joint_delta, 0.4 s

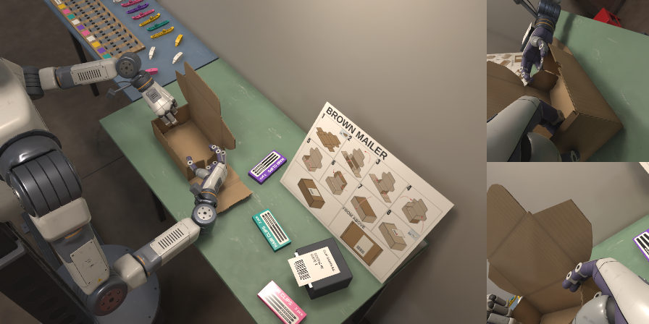R joints -9 12 -5 90 109 -40 -21, 478 -92 857, 15 98 -14, 99 -13 11, 62, tips 26 9 125, 24 85 125, 11 87 125, -10 40 64, -22 39 58. L joints 19 31 -33 99 65 -65 -74, 499 114 831, 34 -6 -94, 10 99 -3, 4, tips 15 -38 123, 22 -57 124, 6 -57 123, -10 -42 56, -21 -42 51. Torso joints 761. Base. Camera 59 -784 1927, 38 45 -81, 76 -65 0

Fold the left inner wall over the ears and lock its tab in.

R504495501478504494491499t490501499i500500500m495497500r500500500l501500499 L501496498487503505492496t501489496i500503499m500505498r500500500l500500500 T499 B500500500
